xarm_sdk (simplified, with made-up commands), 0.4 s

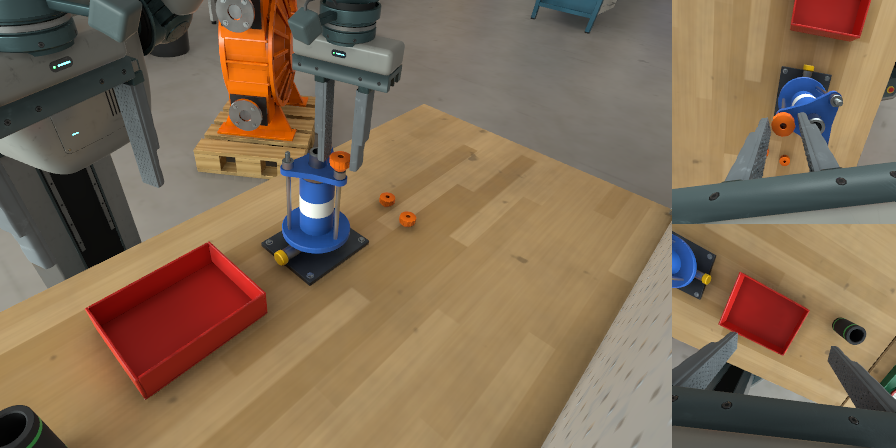R 457 -271 260, 0 0 -100, 0 -100 0, 128. L 599 6 215, 0 0 -100, -100 3 0, 40. Camera 797 -474 541, -28 69 -66, 91 42 5
right.set_servo_cartesian([456.8, -271.0, 260.0, -180.0, 0.1, 0.0])
right.set_gripper_position(850)
left.set_servo_cartesian([599.0, 6.3, 214.5, -180.0, -0.1, -91.5])
left.set_gripper_position(262)

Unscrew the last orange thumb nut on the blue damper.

right.set_servo_cartesian([456.7, -271.6, 259.5, -180.0, 0.1, 0.0])
left.set_servo_cartesian([598.8, 6.1, 214.5, -180.1, 0.0, -121.2])
